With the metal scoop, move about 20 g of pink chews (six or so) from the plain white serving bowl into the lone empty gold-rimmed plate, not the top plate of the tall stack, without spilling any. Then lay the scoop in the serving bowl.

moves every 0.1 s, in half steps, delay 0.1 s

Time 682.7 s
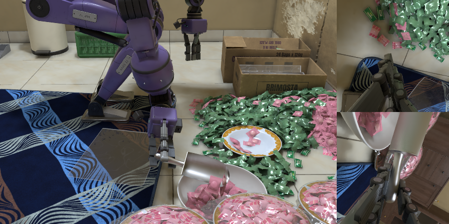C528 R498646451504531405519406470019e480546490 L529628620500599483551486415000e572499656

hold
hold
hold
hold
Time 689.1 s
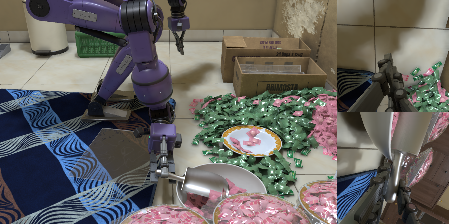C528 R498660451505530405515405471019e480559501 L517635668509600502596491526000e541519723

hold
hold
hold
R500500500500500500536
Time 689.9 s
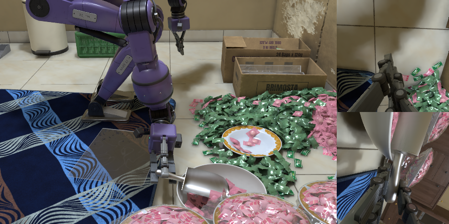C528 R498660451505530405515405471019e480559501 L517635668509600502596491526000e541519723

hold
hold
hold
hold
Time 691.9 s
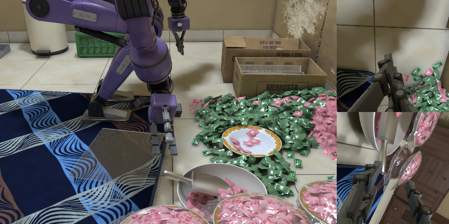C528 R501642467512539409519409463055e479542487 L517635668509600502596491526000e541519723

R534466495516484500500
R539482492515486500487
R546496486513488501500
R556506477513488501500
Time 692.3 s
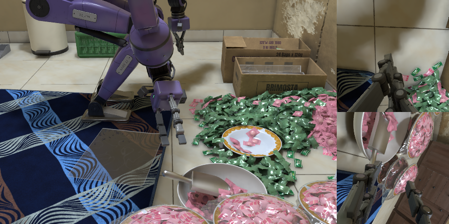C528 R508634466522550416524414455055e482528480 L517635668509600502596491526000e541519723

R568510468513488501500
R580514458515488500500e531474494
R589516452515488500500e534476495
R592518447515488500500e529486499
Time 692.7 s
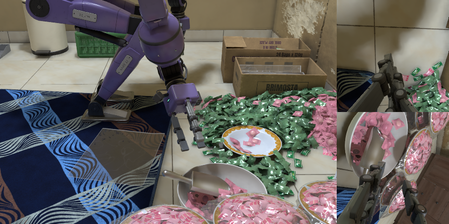C528 R523636459529558424529419449042e487522478 L517635668509600502596491526000e541519723

R591518445513488501500e525492502
R592518447513490501500e528500505
R588518448512490499500
R577516453510492499500
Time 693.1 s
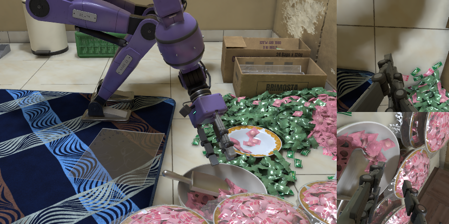C528 R543640447535565432534424444042e493521478 L517635668509600502596491526000e541519723

R564514461508492500500
R552510470506494500500
R536506478504496501500
R520504489
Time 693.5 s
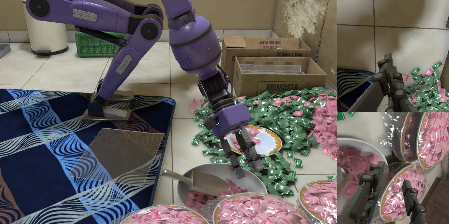C528 R558643438538569439537428442042e498525481 L517635668509600502596491526000e541519723

hold
hold
hold
hold
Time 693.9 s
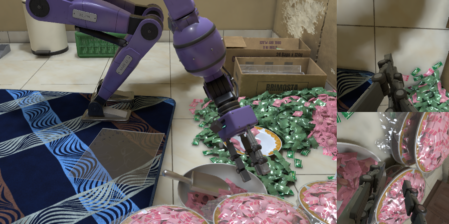C528 R560644437539570440538428441042e499526481 L517635668509600502596491526000e541519723

hold
hold
hold
hold
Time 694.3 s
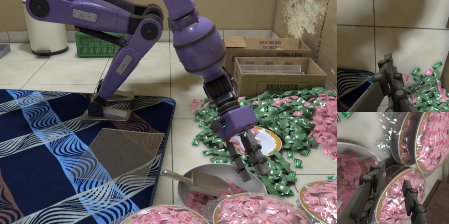C528 R560644437539570440537428441042e499526481 L517635668509600502596491526000e541519723

hold
hold
hold
hold
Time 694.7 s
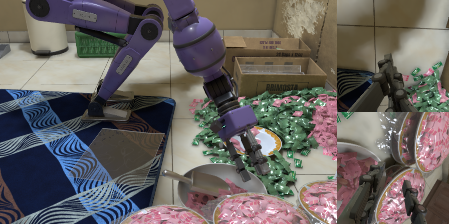C528 R560644437539570440537428441042e499526481 L517635668509600502596491526000e541519723

hold
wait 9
R503504495
R506510492
R511518487
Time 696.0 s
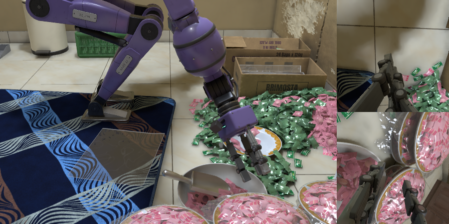C528 R561644436539570440537428441042e499526482 L517635668509600502596491526000e541519723

R514524484
R515524479
R515524479
R513518480500498500500
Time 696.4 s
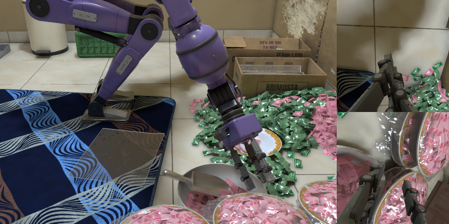C528 R563649433539570440538428441042e501532485 L517635668509600502596491526000e541519723

R508512481
R504504482
R502502483
R500500484
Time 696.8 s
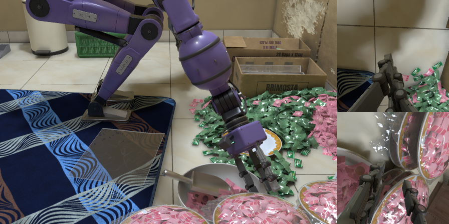C528 R566651428539570440538428442042e502537488 L517635668509600502596491526000e541519723

R502498483
R502498483
R502498483
R500496484
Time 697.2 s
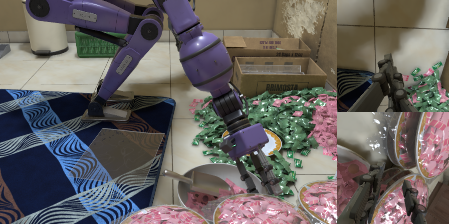C528 R566651425539570440538428441042e503539489 L517635668509600502596491526000e541519723

R500496484
R502496483
R502496485
R501496487
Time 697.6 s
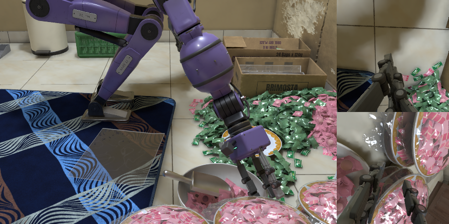C528 R566651421539570440538428441042e504540490 L517635668509600502596491526000e541519723

R499496488
R499496490
R499494490
R500494494
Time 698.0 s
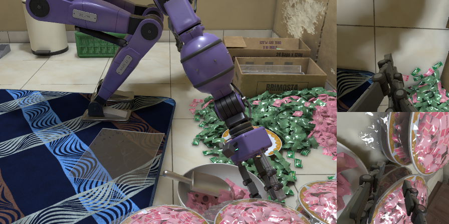C528 R566650419539570440538428442042e504540491 L517635668509600502596491526000e541519723

R499494496
R497492503
R494488510
R493486520
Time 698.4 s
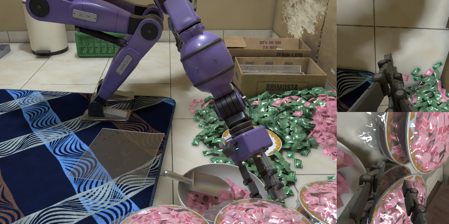C528 R566649418539570440538428442042e504539490 L517635668509600502596491526000e541519723

R493482527e492460475
R491482529
R491484529
R492490525
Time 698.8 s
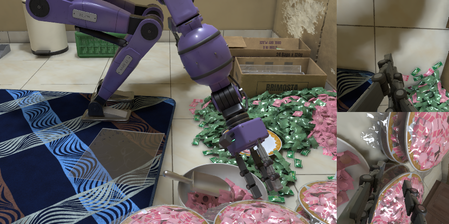C528 R564645423539569440538428442042e502531485 L517635668509600502596491526000e541519723

R496490516
R498496509
hold
hold
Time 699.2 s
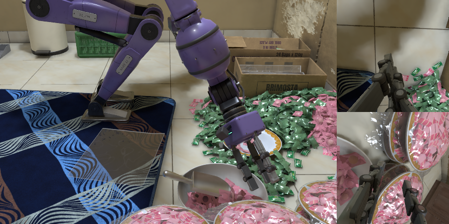C528 R563643427539570440538428442042e500527482 L517635668509600502596491526000e541519723

hold
hold
hold
hold
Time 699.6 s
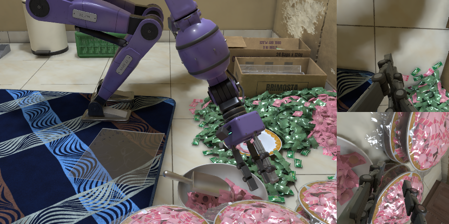C528 R563643427539570440538428442042e500527482 L517635668509600502596491526000e541519723

hold
hold
hold
hold
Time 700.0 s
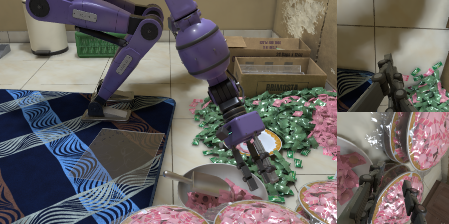C528 R563643427539570440538428442042e500527482 L517635668509600502596491526000e541519723

hold
hold
hold
hold
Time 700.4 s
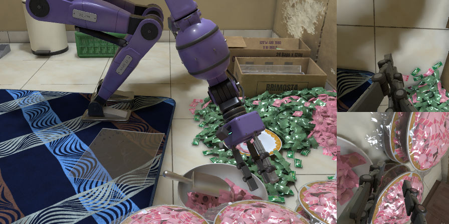C528 R563643427539570440538428442042e500527482 L517635668509600502596491526000e541519723

hold
hold
hold
hold
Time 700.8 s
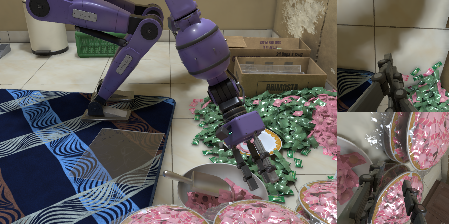C528 R563643427539570440538428442042e500527482 L517635668509600502596491526000e541519723

hold
hold
hold
hold
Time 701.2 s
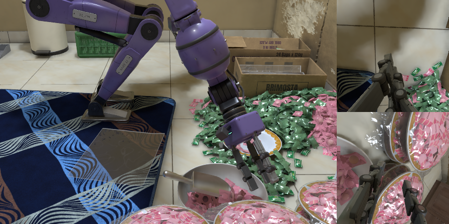C528 R563643427539570440538428442042e500527482 L517635668509600502596491526000e541519723

hold
hold
hold
hold
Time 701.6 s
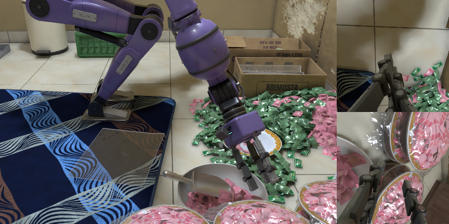C528 R563643427539570440538428442042e500527482 L517635668509600502596491526000e541519723

hold
hold
hold
hold
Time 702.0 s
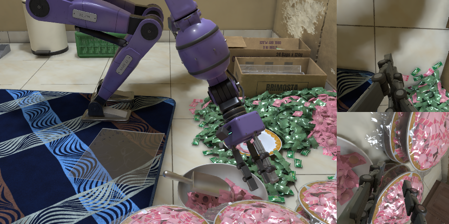C528 R563643427539570440538428442042e500527482 L517635668509600502596491526000e541519723

hold
hold
hold
hold
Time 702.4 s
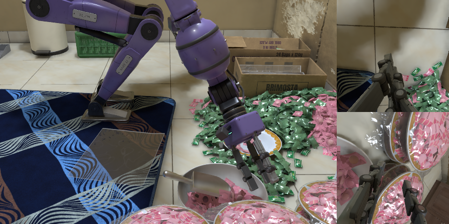C528 R563643427539570440538428442042e500527482 L517635668509600502596491526000e541519723

hold
hold
hold
hold
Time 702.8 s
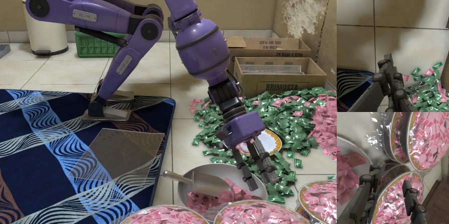C528 R563643427539570440538428442042e500527482 L517635668509600502596491526000e541519723

hold
hold
hold
hold
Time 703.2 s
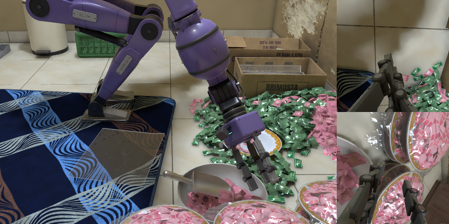C528 R563643427539570440538428442042e500527482 L517635668509600502596491526000e541519723

hold
hold
hold
hold
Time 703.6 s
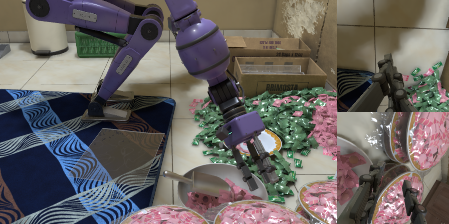C528 R563643427539570440538428442042e500527482 L517635668509600502596491526000e541519723

hold
hold
hold
hold
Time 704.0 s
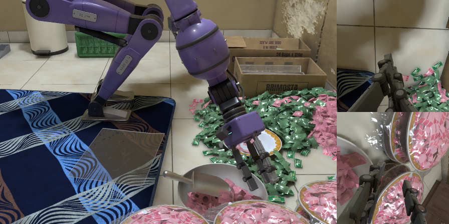C528 R563643427539570440538428442042e500527482 L517635668509600502596491526000e541519723

hold
hold
hold
hold
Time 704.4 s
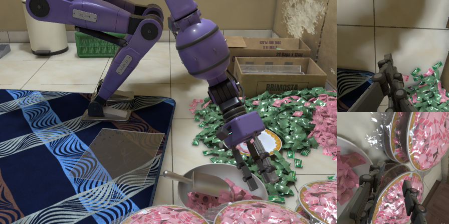C528 R563643427539570440538428442042e500527482 L517635668509600502596491526000e541519723

hold
hold
hold
hold
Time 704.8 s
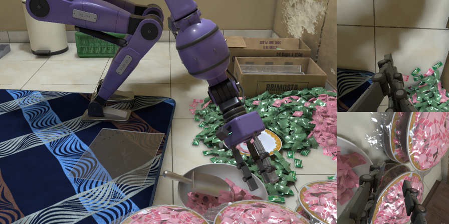C528 R563643427539570440538428442042e500527482 L517635668509600502596491526000e541519723

hold
hold
hold
hold
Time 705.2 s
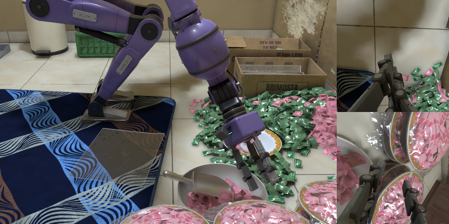C528 R563643427539570440538428442042e500527482 L517635668509600502596491526000e541519723

hold
hold
hold
R499500498500500500513
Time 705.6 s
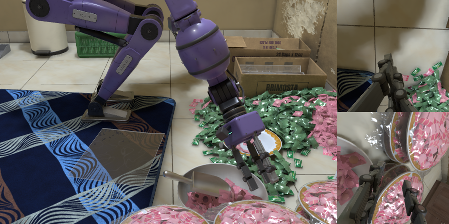C528 R563643427539570440538428442042e500527482 L517635668509600502596491526000e541519723

R497500497498500499500
R497500495495500495528
R494500493490498492500
R491500490485496491536
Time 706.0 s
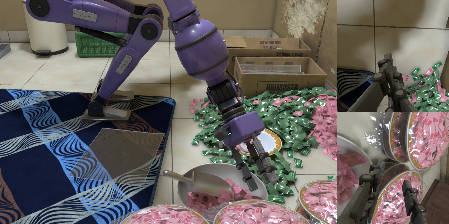C528 R563643427540568439537427443044e499528483 L517635668509600502596491526000e541519723

R490500486485496489500
R490500484485496489500
R492500486488496493500
R495502487492498494500
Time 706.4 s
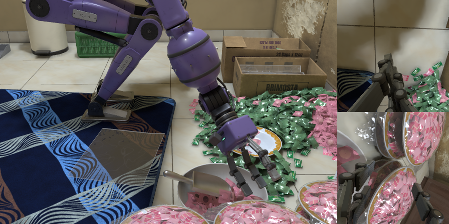C528 R561643424547558433533418452080e496534484 L517635668509600502596491526000e541519723

R499504488
R503506487
R509506485
R511510487
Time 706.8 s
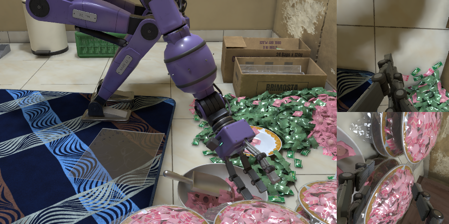C528 R560644421549554432531416456080e495537486 L517635668509600502596491526000e541519723

R511512487
R512512489
R508508490
R505504495
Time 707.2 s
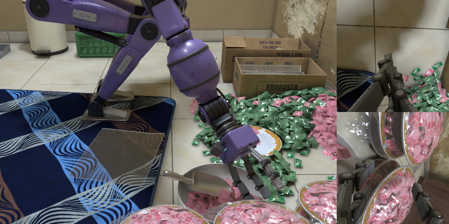C528 R563646418549554432531416455080e497542490 L517635668509600502596491526000e541519723

R503502497
hold
hold
hold
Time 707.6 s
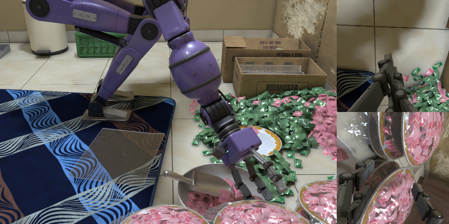C528 R564647417549554432531416455080e498544491 L517635668509600502596491526000e541519723

hold
hold
hold
hold
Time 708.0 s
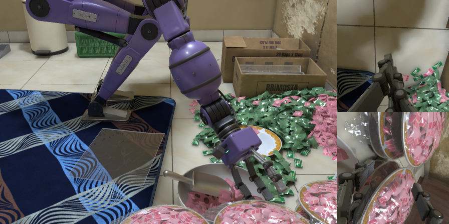C528 R564647417549554432531416455080e498544491 L517635668509600502596491526000e541519723

hold
hold
hold
hold
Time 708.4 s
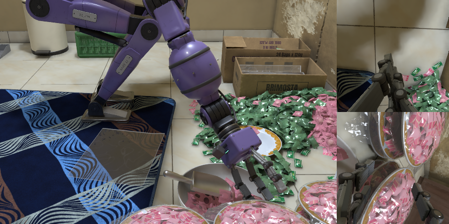C528 R564647417549554432531416455080e498544491 L517635668509600502596491526000e541519723

hold
hold
hold
hold
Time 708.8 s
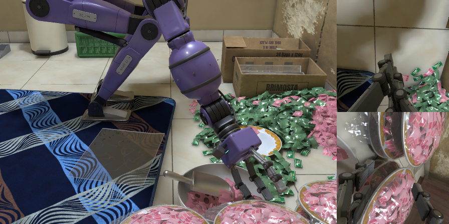C528 R564647417549554432531416455080e498544491 L517635668509600502596491526000e541519723

hold
hold
hold
hold
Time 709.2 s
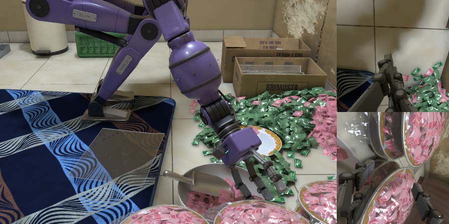C528 R564647417549554432531416455080e498544491 L517635668509600502596491526000e541519723

hold
hold
hold
R501500498
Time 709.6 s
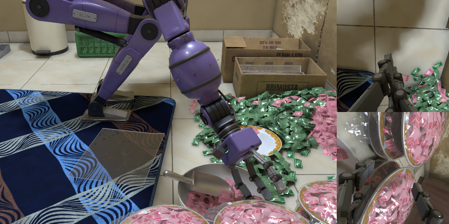C528 R564647417549554432531416455080e498544491 L517635668509600502596491526000e541519723

R503502495
R506504492
R507504488
R509504487
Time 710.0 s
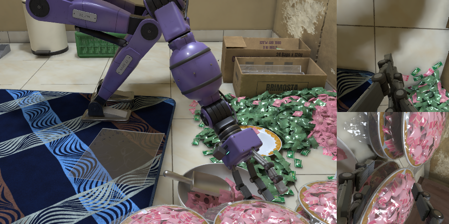C528 R564647416549554432531416455080e499545493 L517635668509600502596491526000e541519723

R509504487
R510504489
R509502487
R507500488
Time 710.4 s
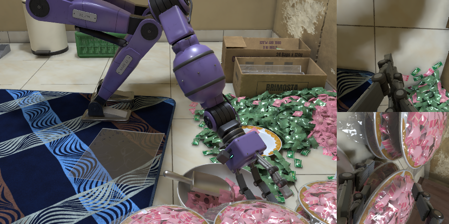C528 R566648413549554432531416455080e503550497 L517635668509600502596491526000e541519723

R504500493
R501502496
R500504500
R499504502
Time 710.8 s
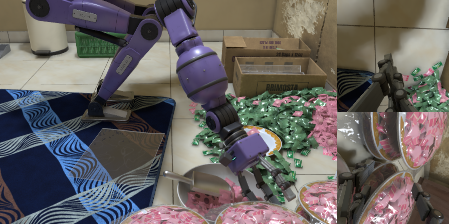C528 R567649412549554432531416455080e507554503 L517635668509600502596491526000e541519723

R497506505
R495508505
R497506505
R496504507
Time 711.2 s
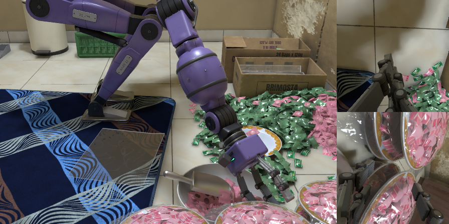C528 R567650412549554432531416455080e507555505 L517635668509600502596491526000e541519723

R494504510
R492502510
R492502510
R492500508
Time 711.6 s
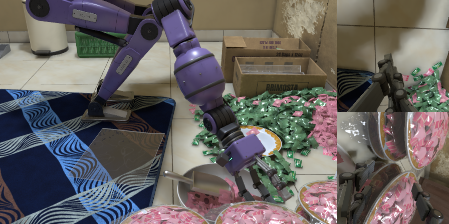C528 R566651414549554431531416456079e504553500 L517635668509600502596491526000e541519723

R494502510
R494500510
R492500510
R492500510
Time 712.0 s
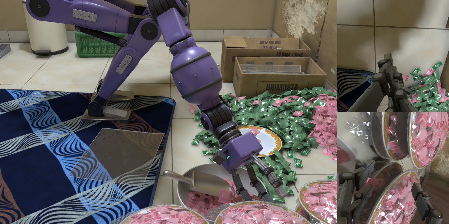C528 R564651416549554431531416456080e500550497 L517635668509600502596491526000e541519723

R494500508
R494500508
R494500510
R494500510
